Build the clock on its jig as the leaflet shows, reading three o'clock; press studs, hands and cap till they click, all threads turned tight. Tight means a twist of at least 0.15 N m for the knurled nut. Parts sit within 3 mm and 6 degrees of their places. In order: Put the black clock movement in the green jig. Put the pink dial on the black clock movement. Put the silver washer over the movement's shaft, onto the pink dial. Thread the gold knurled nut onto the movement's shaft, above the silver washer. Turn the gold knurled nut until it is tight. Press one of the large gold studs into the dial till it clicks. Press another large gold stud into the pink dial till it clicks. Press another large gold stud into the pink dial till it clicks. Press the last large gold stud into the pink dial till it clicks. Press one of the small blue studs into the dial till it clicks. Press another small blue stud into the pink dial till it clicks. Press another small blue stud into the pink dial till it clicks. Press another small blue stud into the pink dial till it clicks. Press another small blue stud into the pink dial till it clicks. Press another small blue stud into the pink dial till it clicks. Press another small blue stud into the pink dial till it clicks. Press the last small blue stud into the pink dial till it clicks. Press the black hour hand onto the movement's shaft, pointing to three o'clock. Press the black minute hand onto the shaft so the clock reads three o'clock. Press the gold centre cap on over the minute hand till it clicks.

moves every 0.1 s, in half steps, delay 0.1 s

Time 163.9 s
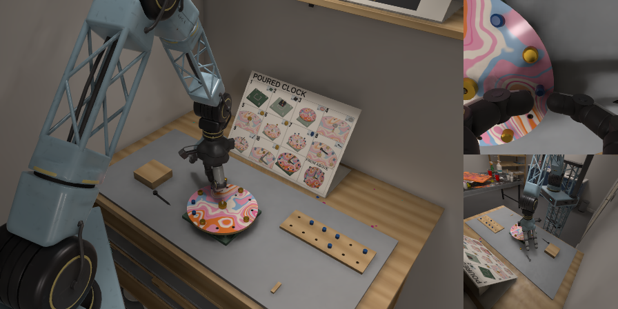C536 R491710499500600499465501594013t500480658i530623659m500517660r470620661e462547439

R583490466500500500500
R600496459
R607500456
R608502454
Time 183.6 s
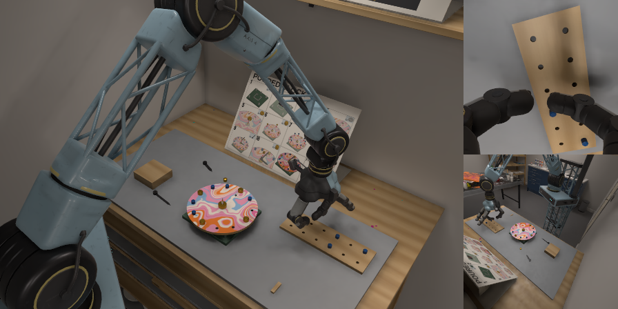C536 R561708456499600499586501552013t500480658i530623659m500517660r470624657e489553428

R552538462500522500500e542536502
R527538482501512498500
R506524494
hold
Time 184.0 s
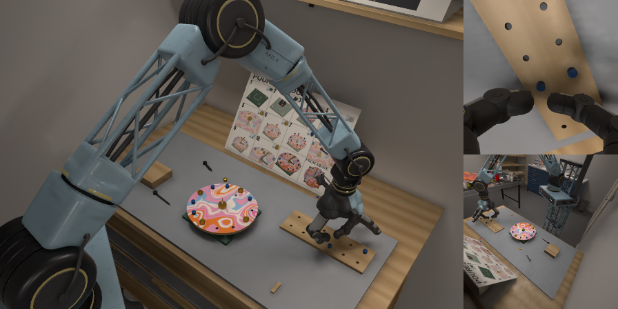C536 R573715448499600499594501535013t500480658i530623659m500517660r470624657e498560429

hold
hold
R498512503
R498522503
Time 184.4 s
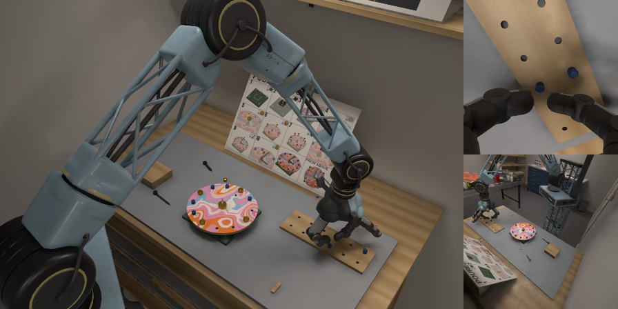C536 R573716447500600500594500535013t500480658i530623659m500517660r470624657e498561429

R499524502
R500518500
hold
hold
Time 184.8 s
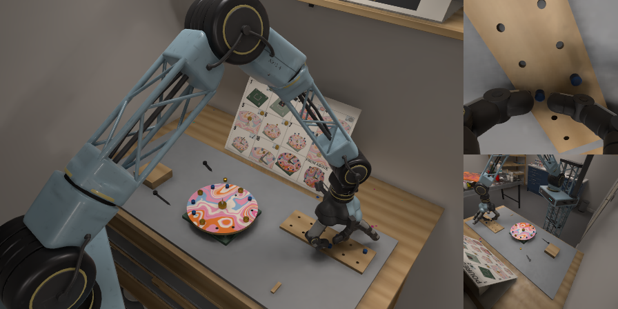C536 R573720448500600499594500535013t500480658i530623659m500517660r470624657e500563430

hold
hold
Rt500504500i500502498m500496500
Rt500505500m500495500
Rt500505500m500495500
